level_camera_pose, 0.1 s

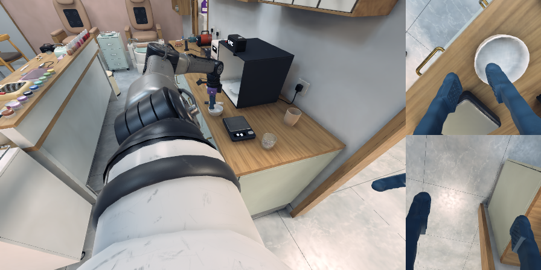R 303 227 65, 0 100 0, -27 0 96, 100. L 54 490 749, 1 100 5, 23 -5 97, 32. Camera 583, 0 70 71, 100 0 0
R576557266500600500473500596100 L514622437501600505523495597032

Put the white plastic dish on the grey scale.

L513626438501600506524494597032
